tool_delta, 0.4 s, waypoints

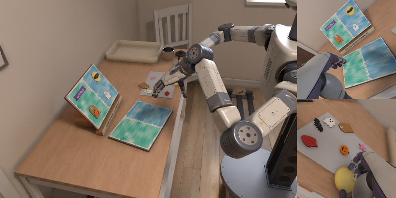R 134 806 1211, 1 100 0, -97 1 23, 32, tips 15 14 110, 15 79 110, 6 44 68, -10 40 61, -21 39 55. L 71 588 797, 0 100 0, 97 0 -23, 96, tips 15 12 123, 21 -106 124, 4 -106 125, -13 -107 122, -28 -104 102. Base. Camera 813, -2 61 79, 100 4 0

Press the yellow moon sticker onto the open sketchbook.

R500501465500500500485t501505499i501495499m500500496r500502496l500502498 L500500500
